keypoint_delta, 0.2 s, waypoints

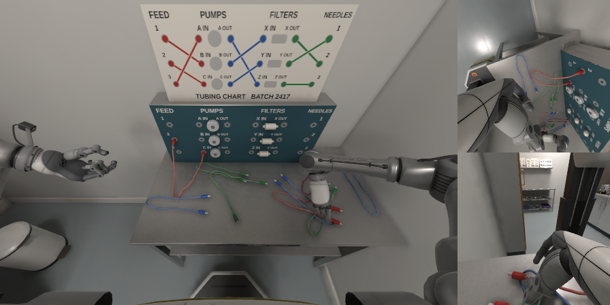R 419 625 261, 51 83 -24, -41 -1 -91, 16, tips 16 28 122, 18 74 124, 7 47 80, -11 43 72. L -359 347 312, 95 0 30, 0 -100 0, 17, tips 16 -28 122, 17 -74 123, 7 -47 80, -11 -44 71. Base. Head 0 46. Camera 687, 0 72 69, 100 0 0

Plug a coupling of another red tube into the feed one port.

R500508500497499496501499504t500500500i500500500m500501500r500499499 L500500500499496500499505500t500500500i500500500m500500500r500500500 B500500500
